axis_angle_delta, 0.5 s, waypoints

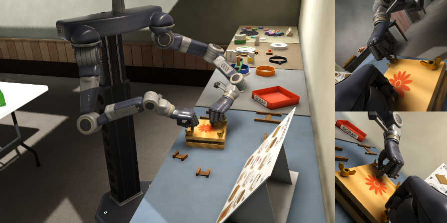R 438 62 934, 21 27 -94, 57 74 34, 0, tips 21 44 80, 18 45 123, 6 44 75, -10 40 66, -22 39 60. L 462 174 919, 0 -25 -97, -4 97 -25, 0, tips 21 -44 80, 19 -43 123, 6 -44 74, -10 -40 67, -22 -39 60. Base. Camera 1378 -848 1658, -70 57 -44, 65 76 -5

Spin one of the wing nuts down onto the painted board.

right position: -0.4 -3.5 -0.1; rotation: 0.30 -0.75 -0.59 0.2; thumb: 0.0 0.1 0.0; index: -0.2 0.8 0.2; middle: 0.0 0.0 0.0; ring: 0.0 0.0 0.1; little: 0.0 0.1 0.0
left position: -0.3 0.5 -1.2; rotation: 0.97 -0.08 -0.24 0.8; thumb: 0.1 0.0 0.0; index: 0.0 0.7 -0.4; middle: 0.0 0.1 0.0; ring: 0.0 0.0 0.0; little: 0.0 0.0 0.0
base: 0.0 0.0 0.0
